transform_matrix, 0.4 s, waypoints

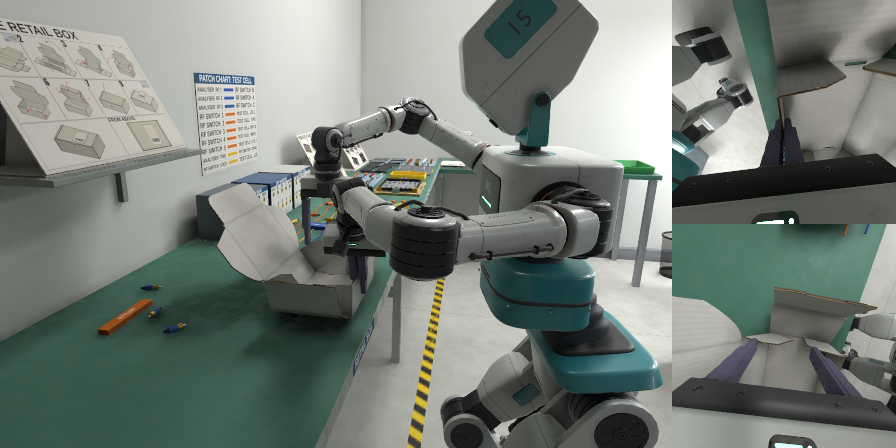R 510 -134 94, 0 0 -100, -99 11 0, 97. L 416 28 39, -5 -43 -90, 100 -10 0, 4. Base. Camera 351 1033 461, 11 -96 -26, -99 -12 -1
right matrix: -0.109 -0.994 0.004 0.510 -0.994 0.109 0.005 -0.134 -0.005 -0.003 -1.000 0.094; gripper: 0.097
left matrix: 0.088 0.995 -0.047 0.416 0.899 -0.100 -0.426 0.028 -0.429 -0.004 -0.903 0.039; gripper: 0.004
base: 0.000 0.000 0.000

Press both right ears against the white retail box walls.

right matrix: -0.108 -0.994 -0.021 0.474 -0.994 0.108 0.008 -0.130 -0.005 0.022 -1.000 0.083; gripper: 0.096
left matrix: 0.085 0.996 -0.042 0.417 0.899 -0.095 -0.427 0.028 -0.429 -0.002 -0.903 0.036; gripper: 0.000
